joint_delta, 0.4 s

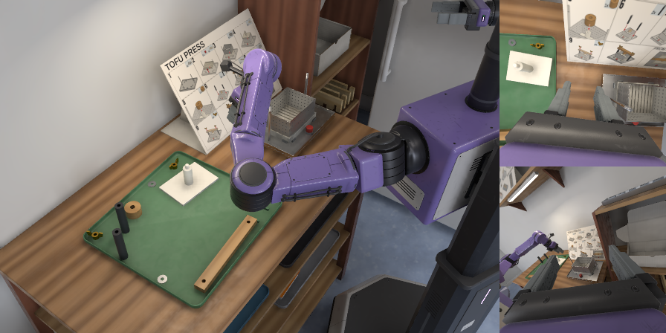R joints 146 112 62 142 115 44 -24, 404 -208 378, 60 80 -7, 78 -60 -18, 94. L joints 70 81 123 119 39 109 21, 496 377 174, 38 13 -92, 34 -94 1, 44. Torso joints 701. Base. Camera -496 879 1055, 63 -34 -70, -47 -88 0

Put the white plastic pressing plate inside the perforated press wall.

R500499500500499500501500 L477656460443659300382500 B500500500
